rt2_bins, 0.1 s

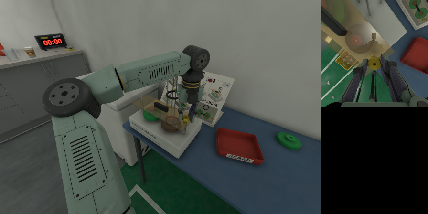R 606 -266 149, 0 0 -100, -20 -98 0, 34. Base. Camera 240 -28 513, 76 -25 -59, -31 -95 0

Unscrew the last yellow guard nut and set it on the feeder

0 128 128 128 128 128 174 204 128 128 128
